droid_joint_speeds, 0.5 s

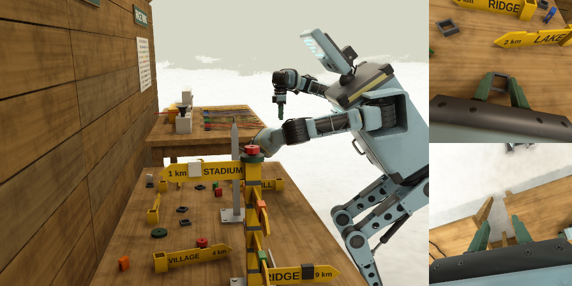R joints 141 66 -87 124 106 -101 60, 416 -297 244, 0 0 -100, 0 100 0, 44. L joints 116 8 -109 74 37 -55 87, 696 1 20, 71 -8 -70, -11 -99 0, 35. Torso joints 283. Base. Camera 627 1799 610, 7 -97 -23, -100 -6 -4

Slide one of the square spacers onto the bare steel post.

[0.00, 0.00, 0.00, 0.00, 0.00, 0.00, 0.00, 0.60, 0.36, 0.14, 0.14, 0.48, 0.28, -0.34, -0.03, 0.74, 0.000, 0.000, 0.000, 0.000]
